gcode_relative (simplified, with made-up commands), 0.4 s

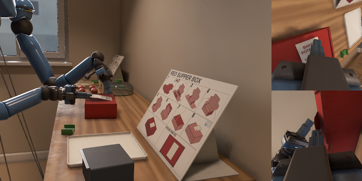R 467 -15 96, 100 1 -6, -6 0 -100, 0. L 568 -16 118, 29 -60 -75, -40 -79 47, 0. Base. Camera 527 -1199 359, 15 97 -19, 99 -14 4

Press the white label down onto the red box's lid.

T1 G91 G1 X-0.7 Y0.6 Z-5.9 A-0.2 B2.1 C0.0 S0.0
T2 G91 G1 X-0.5 Y-0.7 Z-24.0 A0.0 B0.0 C0.0 S0.3
